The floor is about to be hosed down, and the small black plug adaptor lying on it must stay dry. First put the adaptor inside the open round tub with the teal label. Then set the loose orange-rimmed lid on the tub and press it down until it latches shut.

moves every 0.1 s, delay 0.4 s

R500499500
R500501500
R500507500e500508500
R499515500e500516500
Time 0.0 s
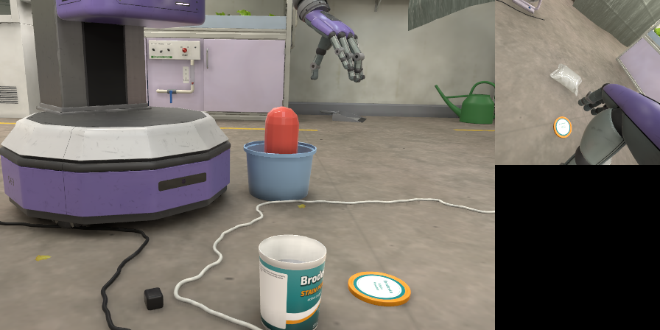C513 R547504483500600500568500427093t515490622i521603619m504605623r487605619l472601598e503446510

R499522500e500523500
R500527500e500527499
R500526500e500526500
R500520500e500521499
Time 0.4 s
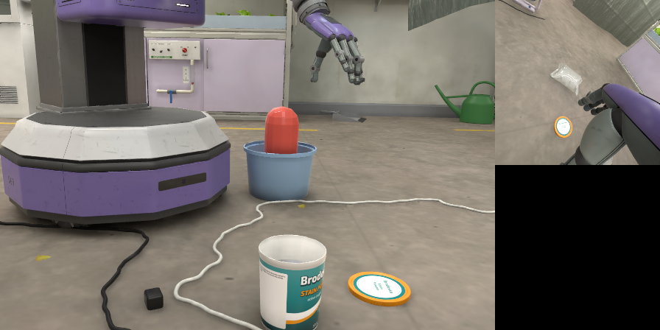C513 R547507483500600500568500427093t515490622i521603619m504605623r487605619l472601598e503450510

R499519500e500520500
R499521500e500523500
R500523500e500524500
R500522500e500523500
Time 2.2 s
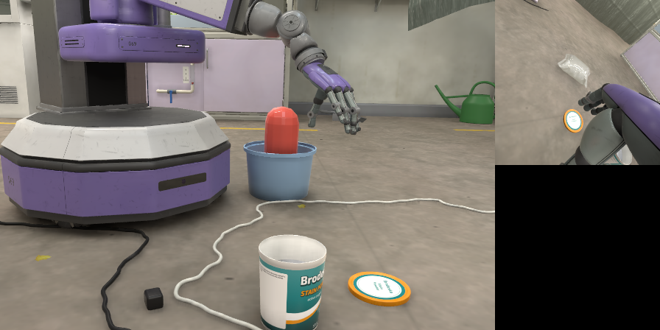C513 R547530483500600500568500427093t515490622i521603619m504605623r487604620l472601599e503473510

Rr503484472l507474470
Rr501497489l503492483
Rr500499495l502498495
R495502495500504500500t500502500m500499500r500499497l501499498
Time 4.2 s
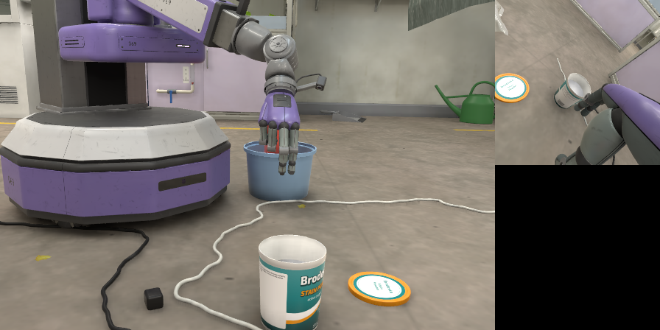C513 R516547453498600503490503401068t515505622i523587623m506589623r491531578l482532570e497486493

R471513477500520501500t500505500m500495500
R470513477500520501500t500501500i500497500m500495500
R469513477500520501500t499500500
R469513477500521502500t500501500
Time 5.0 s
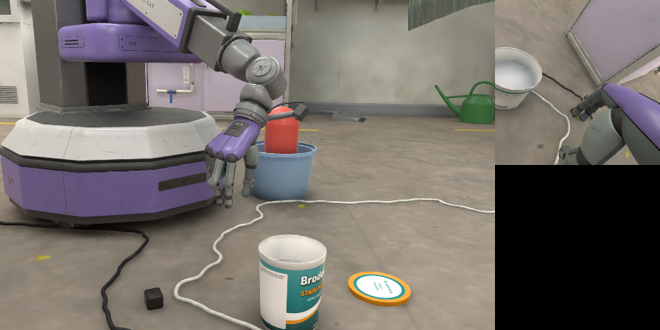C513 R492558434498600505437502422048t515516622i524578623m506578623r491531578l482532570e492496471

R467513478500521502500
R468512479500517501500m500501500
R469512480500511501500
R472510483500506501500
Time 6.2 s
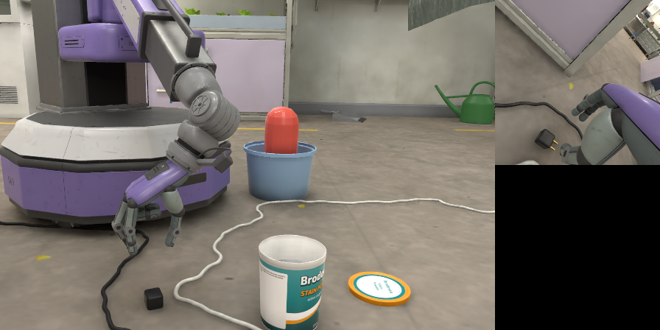C513 R461570414498600506408501460046t515517622i524578623m507578623r491531578l482532570e476508445

R501522497
R501531498499500499500
R501534499499499499500
R500533500
R500528500
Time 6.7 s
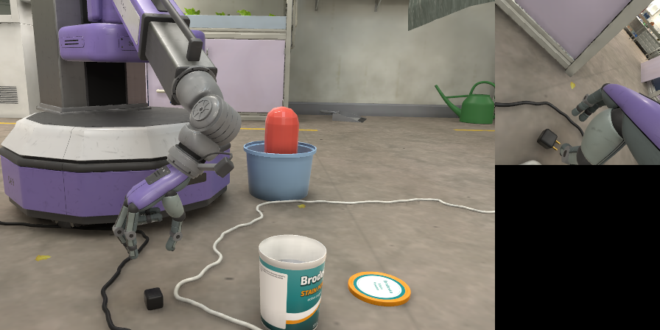C513 R462575414498600506408500460046t515517622i524578623m507578623r491531578l482532570e476512444

R500522500
R500515500
R500508500
hold
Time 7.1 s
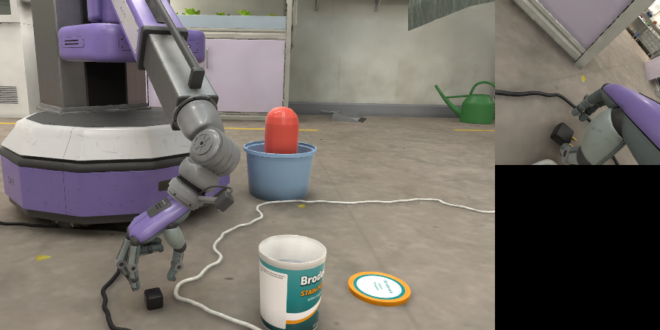C513 R462588413498600506409501459046t515517622i524578623m507578623r491531578l482532570e477524443

hold
Rt500504500i500496500m500497500
Rt500507500i500493500m500493500
Rt500510500i500490500m500490500
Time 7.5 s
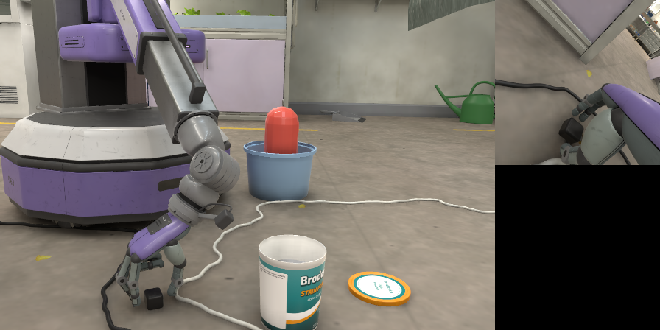C513 R462593413498600505409501459046t515517622i524578623m507578623r491531578l482532570e477528443

Rt500511500i500489500m500489500
Rt500510500i500494500m500490500
Rt500499500i500495500m500498500
Rt500505498m500498499l500501500
Rt501511495i499493498m499496497r500499496l501500497
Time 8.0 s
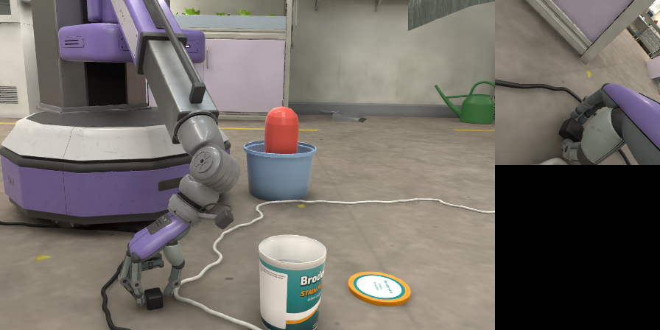C513 R462592413498600505409501459027t515527622i524568623m507568623r491531578l482532570e477528443

Rt502517494i499493498m499494497l502499496
Rr500499496l502499496
Ri499491498m500492498r500499496l502499496
Ri499490498r500499496l501499496
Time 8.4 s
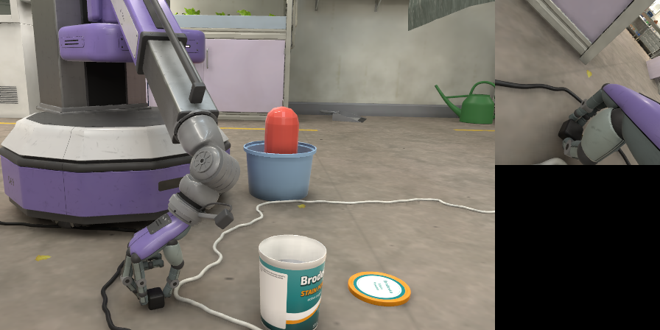C513 R462592413498600506409501459024t515527622i524566623m507567623r491531578l482532569e477528443

Rr500499496l501499496
Rr500499496l501500496
Rr500499496
R500498500r500499496l500500498
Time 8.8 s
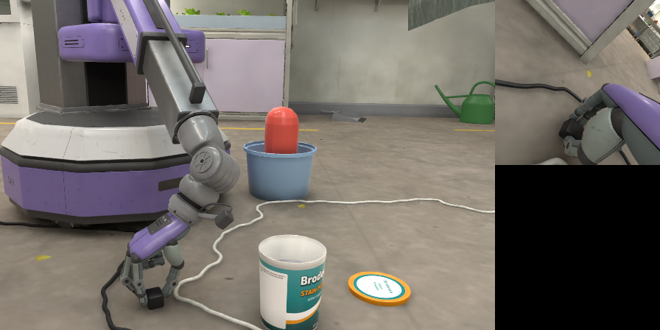C513 R462592413498600506409501459023t515528621i524566623m506566623r491530573l483530564e477528443

R500490500r500499496l500500498
R500480500
R502470500500497500500r500500496l500501499
R505463499499493500500
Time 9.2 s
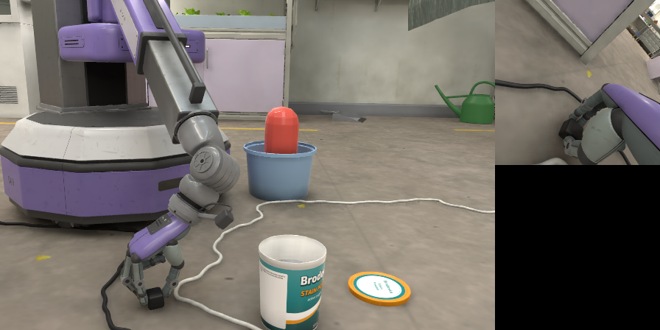C513 R462592413498600505409501459023t515528622i524566623m507566623r492529569l484530559e477527443

R514458498499488499500
R523457497499484499500
R534461496499482499500t502515496r500501497l501500500
R543467494499482499500
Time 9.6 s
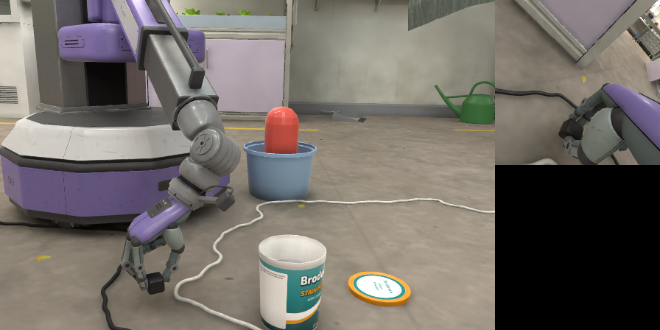C513 R463581413498600505411501455023t515528622i524566623m507566623r492528566l483531557e477518445

R548474493499482499500
R551478493499481499500
R551480493499481498500
R550481493499482498500
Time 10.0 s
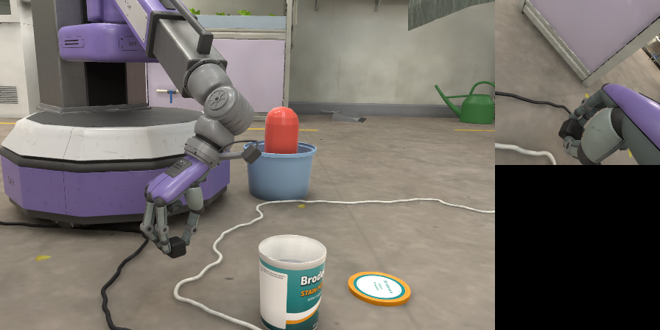C513 R476566411498600503424501435023t515528622i524566623m507566623r492529564l483531556e483504449

R548483493499483498500
R544485494499484499500
R540488495499486499500
R534493496499488498500
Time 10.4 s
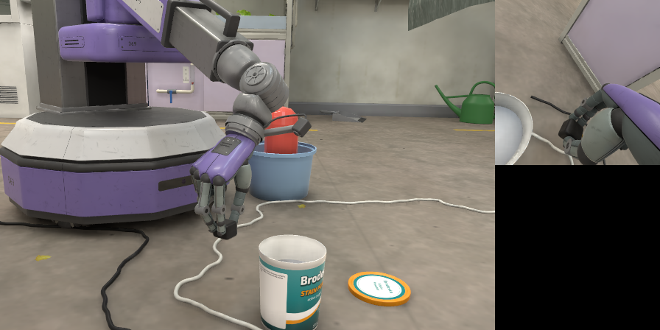C513 R497557408499600502443501418023t515527622i524565623m507566623r492529564l483531556e496497450

R527500496499492498500
R519505497
R510505498
hold
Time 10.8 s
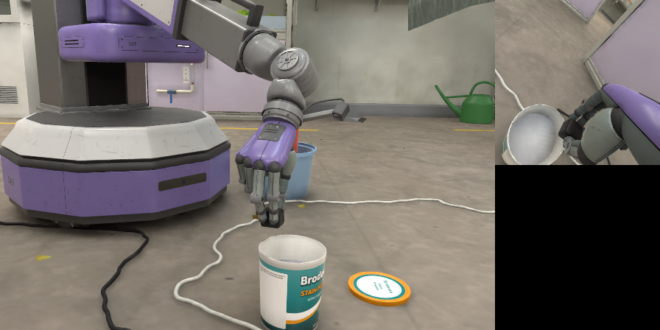C513 R514552406499600501461500408023t515527622i524565623m507566623r492529564l483531556e506493450

hold
hold
hold
hold
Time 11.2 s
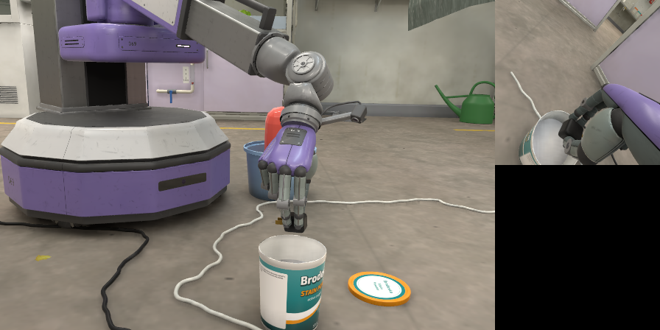C513 R519554405500600500464500407023t515527622i524565623m507566623r492529564l483531556e509495449

R499498500
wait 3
R500508500
R500518500
R500525500
R499526500
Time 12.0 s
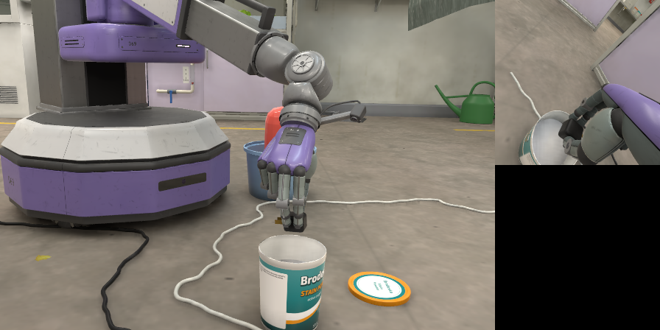C513 R519554405500600500464500407023t515527622i524565623m507566623r492529564l483531556e509495449

R499524500
R500521500
R500516500
R500512500t502512497i499493499m500494498r500500499
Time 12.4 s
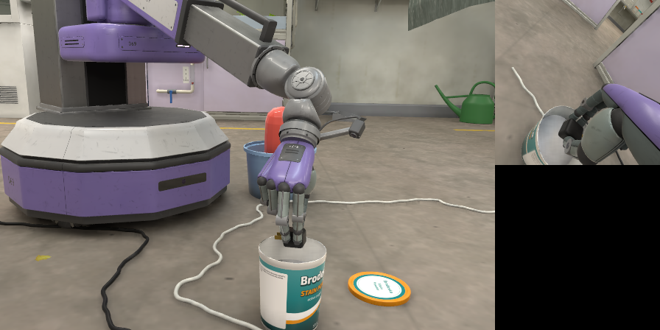C513 R519563405500600500464500407023t515527622i524565623m507566623r492529564l483531556e509503449

Rt501504499i499498499m500498499
R500501500t500499500i500501500m500501500r499500500l499500500
Rr499500500l499500500
Rt500499500i500501500m500501500r500500499l501500500
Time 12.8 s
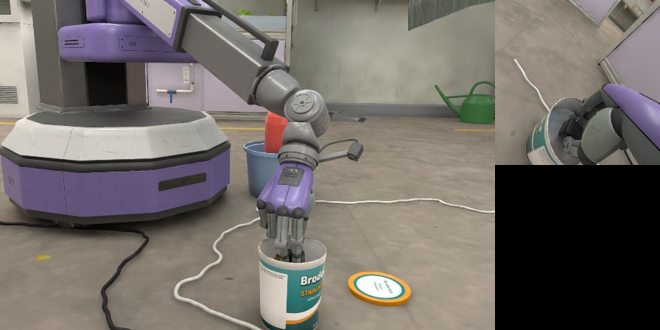C513 R519571405500600500464500407024t516527622i524566623m507566623r492529564l483531556e510509448

Ri500501500m500501500r501500500l501500500
Rt500497500i500503500m500503500
hold
Rt500499500i500503500r499500503l500500502
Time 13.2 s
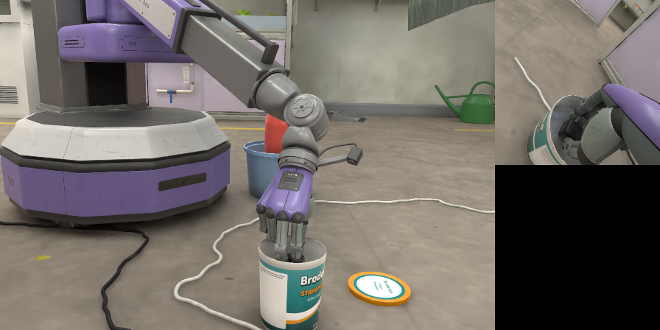C513 R519571405500600500464500407027t516525622i524567623m507568623r492529564l482531556e510510448

Rm500501500r499499505l500500509
Rt499501500r499501509l500499509
Rl500501509
Rl500501504
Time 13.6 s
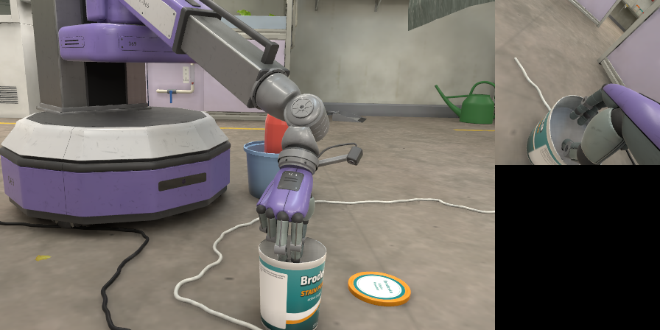C513 R519571405500600500464500407032t516523622i524570623m507570623r492529565l483531556e510510448

Rr500501503l500501503
Rr500501503l500501502
Rl500501502
R501494501500499500500t500497500i500502500m500503500r500501502l500501502
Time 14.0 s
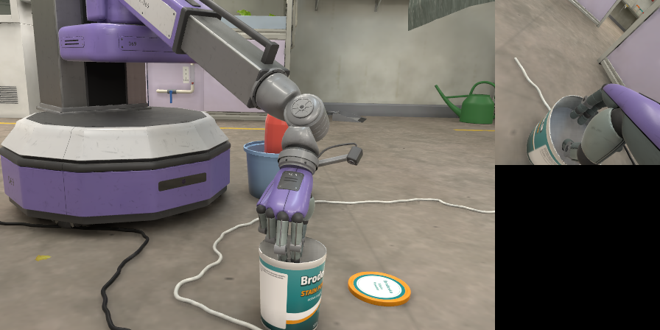C513 R519571405500600500464500407032t515524622i524571623m507571623r492530575l483531566e510510448

R503484502500498500500t500495500i500505500m500506500l500501503
R510476506500497500500t500498500i500502500m500503500
R520474511500496501500t500496500i500504500m500504500
R532478516500495501500t500498500i500501500m500501500
R541485521500494500500t500495500i500504500m500504500
R547491525501493500500t500499500i499501500m499501500
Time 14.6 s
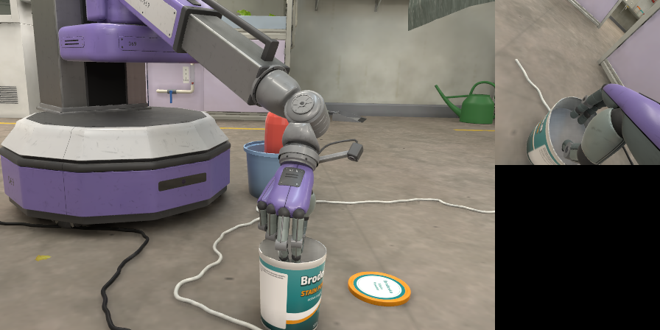C513 R519567405500600500465500406039t515521622i524574623m507575623r492531578l482532569e511505450

R548495526501494500500t500496500i499504500m499504500
R549499526500494500500t500493500i500507500m500506500
R549502525500494500500t501490500i500510500m500509500
R544508523501494500500t501489500i500511500m500511500
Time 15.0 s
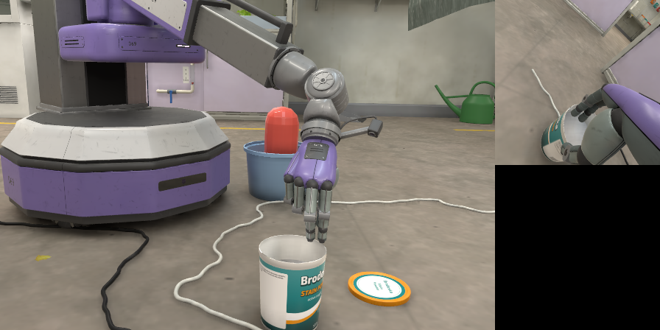C513 R534560412499600500473500404045t515518622i524577623m507578623r492531579l482532570e523500457

R537517520501494500500t500489500i500510499m500511500
R527526514500494500500t500489500i500510498m500511500
R518530509500495500500t500489500i500510498m500511500
R509528505t500489500i500510497m500511500
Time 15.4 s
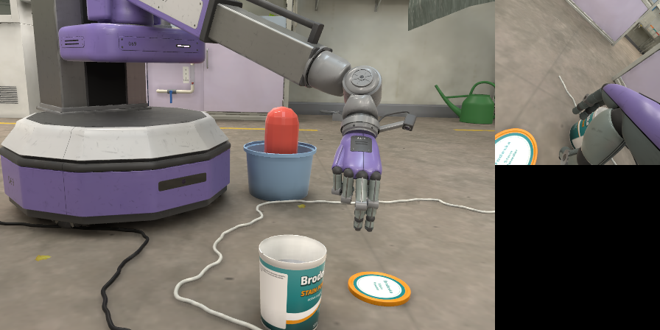C513 R554560423498600500481500402061t515510622i524586623m506585623r492531579l482532570e539501465

R504525502501498499500
R500518500
R499508500
R499501500500500500500
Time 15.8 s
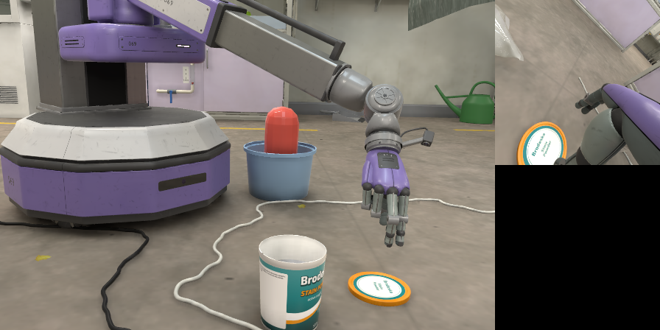C513 R564571428497600500488500401088t515496622i524598621m506599623r492531579l482532570e546512468

hold
hold
R500499500t500499499i500502499
Rt500492498i499509495m500505497r499502504l500500502
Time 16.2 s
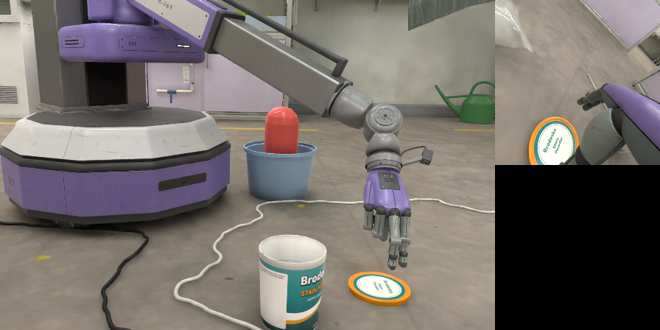C513 R564577428498600501490501401093t515490622i524603619m506605623r492531579l482532570e546516468

Rt498483494i498516491m499513492r496522527l497509517
Rt498477488i498521485m498520486r494559536l490535532
Rt502481486i498518484m498519485r495585521l485572520
Rt500488489i499511489r498574499l488580491
Rt501492491i500505493m499508492r502542488l493556478
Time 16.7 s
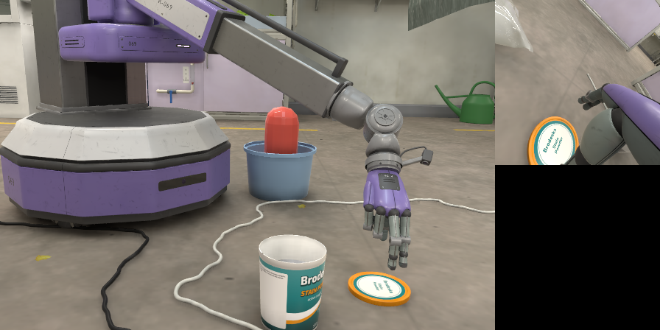C513 R564577428498600501490501401093t514483620i523612615m506610620r490535587l482534575e546516468

Rr502516491l500522482
Rr501510493l501508490
R500504500t500503501i500494505m500496504r501498503l504497504
R500514501t500507504i500491509m500492508r500492507l504493508
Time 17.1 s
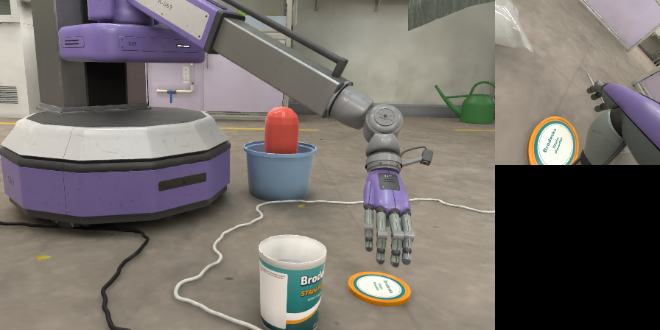C513 R564577428498600501490501401093t514464607i521630600m504629605r486623607l467616586e546516468

R500524501t500508507i500489510m500489510r500487510l503491510
R500529501t500510508i500489508m500489509r500494504l502496504
R500530500t500510507i500495504m500495504r500496503l501497503
R500527500t500505503i500496503m500495503l501498502
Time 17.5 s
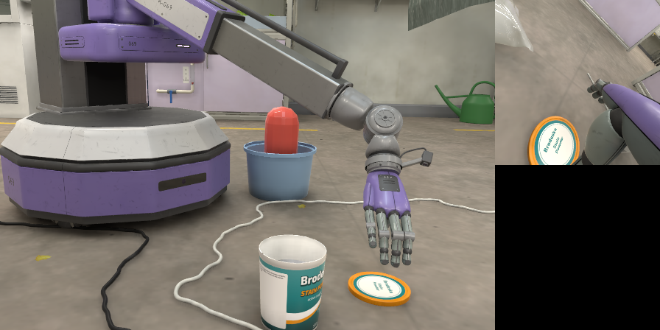C513 R564580428497600501490501401093t515466607i521626603m504628607r488625606l470618584e546518468

R499521500t500502501i500498502l500498502
R499516500t500501500r500499501
R500509500t500499499m500500501
R500504500t500504502i500497501m500498501
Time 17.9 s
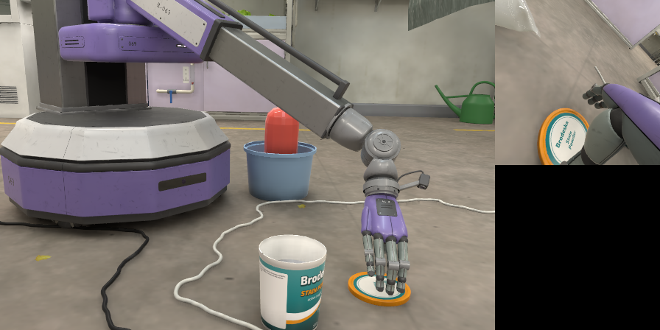C513 R564592428497600501490501401093t515477616i521616611m504618615r487618612l472613590e546529467

Rt500500499i500499500m500501500
Rt500501500i500498501m500498501r500498501l500498501
Rt500504501i500496503m500495503r500494504l500495504
Rt500507504i500492505m500492505r500491505l500493506
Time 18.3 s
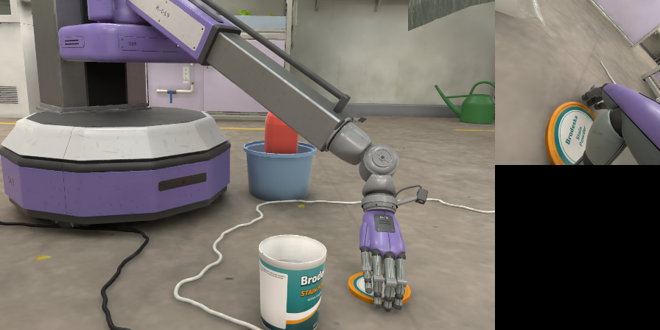C513 R564597428498600501490501401093t515478616i521614613m504616616r487617613l471612591e546534467

Rt500510506i500490506m500489506r500489505l500491507
Rt500510505i500493504m500488505r500494503l500495504
Rm500491503l500496503
Rt500502500i500501500m500490502r500497501l501497502
Rt500496497
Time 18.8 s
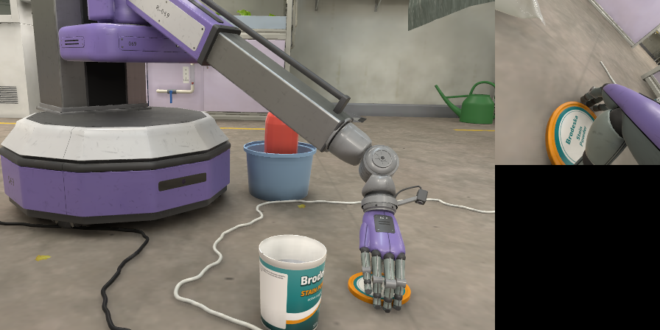C513 R564597428498600501490500401093t515482618i521608617m504614619r488610617l471606595e546533467

hold
Rm500493502r500501500
Rt500499499r500501500
hold
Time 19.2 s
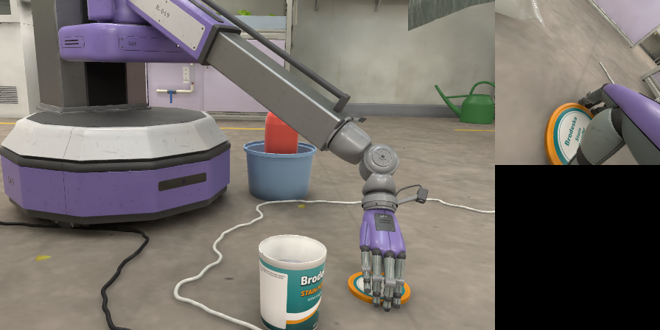C513 R564596428497600500490500401093t515483620i521604619m504611621r488604619l472600599e546533467

Rm500493502
hold
hold
Rm500492502
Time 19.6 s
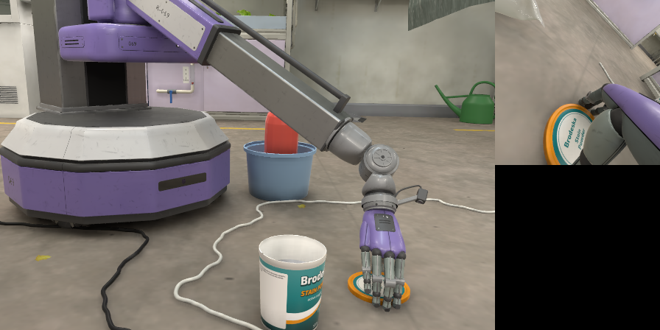C513 R564596428497600500490499401093t515480617i521605619m504610621r488604620l472599600e546533468

hold
Rt500501500i500498501m500497501
Rt500505502i500496501m500496501
Rt500509503i500494502m500494501r500499500
Rt500508502l500499501
Rm500493502
Rt500506501i500494501m500492502r500498501
Ri500493502r500497501l500499501
Rt499505501
hold
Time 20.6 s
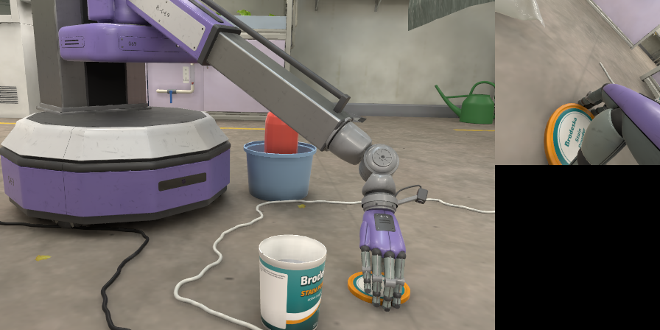C513 R564596428497600500490500401093t515485619i521603619m504610621r487604619l472599600e546533468

hold
R500494501
R500484501
R500472500i499493502m501497501
